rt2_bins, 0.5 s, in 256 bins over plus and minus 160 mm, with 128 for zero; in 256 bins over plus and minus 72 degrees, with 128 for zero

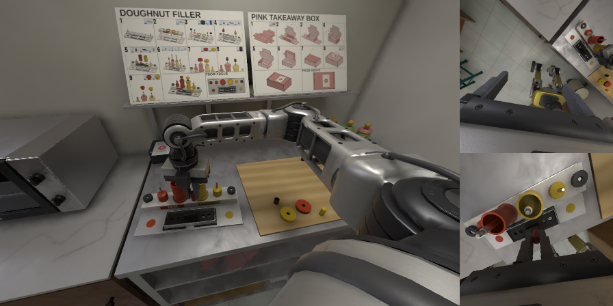R 411 -146 123, -1 0 -100, -67 -74 1, 14. L 330 200 468, 0 0 -100, 0 -100 0, 110. Base. Head -38 36. Camera 109 -53 489, 64 -49 -59, -61 -79 0

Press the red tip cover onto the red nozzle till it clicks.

0 186 179 147 128 128 142 255 128 128 128 128 128 128 0 128 128 128 128 128
